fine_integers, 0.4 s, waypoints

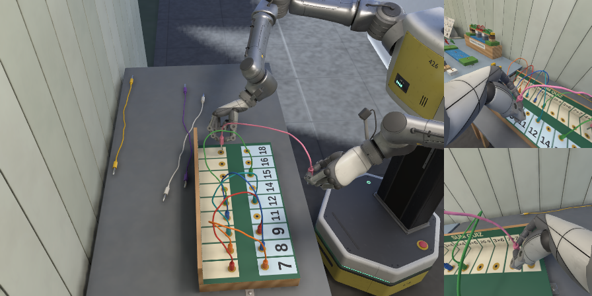R 747 -129 126, 38 59 -71, 84 -54 0, 2, tips 18 37 122, 19 63 124, 7 48 71, -11 46 62. L 634 200 263, 37 -60 -71, -85 -53 0, 2, tips 17 -37 122, 19 -62 124, 7 -48 70, -11 -45 62. Base. Camera 1111 764 1056, -27 -65 -71, -93 38 0
74665,-12929,12643,-22918,-12453,-9462,159,1750,3745,12225,1890,6267,12391,666,4782,7057,-1080,4564,6201,63395,20020,26304,22786,-12580,9380,202,1745,-3688,12188,1911,-6216,12370,712,-4806,6975,-1064,-4545,6167,0,0,0

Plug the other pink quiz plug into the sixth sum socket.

76707,-6957,10604,-22927,-12443,-9472,0,1648,4258,12071,1973,5761,12177,665,4786,7075,-1078,4516,6222,63805,19962,16384,22796,-12568,9396,0,1845,-4442,11987,2011,-5568,12120,712,-4806,6938,-1064,-4644,6161,13,-24,1
